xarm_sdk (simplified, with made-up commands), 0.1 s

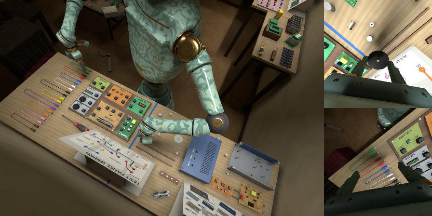R 393 -312 131, 0 1 -100, 0 100 1, 110. L 352 332 102, 6 -4 -100, 57 82 0, 58. Base. Camera 522 544 1034, -35 -29 -89, -77 63 10
right.set_servo_cartesian([393.4, -312.0, 130.7, 179.7, 0.2, -179.8])
right.set_gripper_position(850)
left.set_servo_cartesian([351.9, 332.4, 101.7, -179.8, 4.1, 145.4])
left.set_gripper_position(451)
base.move(0.0, 0.0, 0.0)

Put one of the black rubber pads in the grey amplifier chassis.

right.set_servo_cartesian([393.9, -312.9, 130.1, 179.6, 0.1, -179.8])
left.set_servo_cartesian([352.7, 331.5, 101.8, -179.8, 4.0, 145.4])
left.set_gripper_position(407)
base.move(-8.7, 9.8, 1.4)
